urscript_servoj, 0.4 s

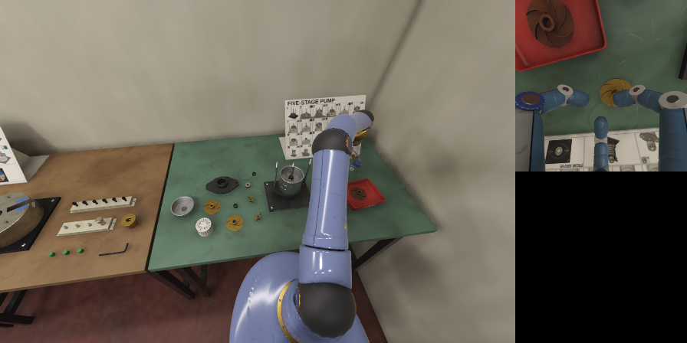R joints 14 63 -41 59 39 70 -104, 570 -333 949, 0 0 -100, 61 79 0, 33, tips 0 -25 133, 22 12 133, -21 12 133. Torso joints 595. Base. Head -9 49. Camera 17 139 1617, 65 -10 -75, -15 -99 0
servoj([0.2495, 1.0988, -0.7227, 1.0342, 0.6734, 1.2193, -1.8114])
rq_move(196)
set_thumb([0.000, -0.025, 0.133])
set_index([0.022, 0.012, 0.133])
set_middle([-0.021, 0.012, 0.133])
set_torso([0.595])
set_base([0.000, 0.000, 0.0000])
set_head([-0.1490, 0.8508])

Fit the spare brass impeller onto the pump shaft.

servoj([0.2418, 1.1906, -0.6774, 0.8557, 0.6616, 1.2566, -1.7977])
rq_move(195)
set_base([0.000, 0.000, 0.0002])
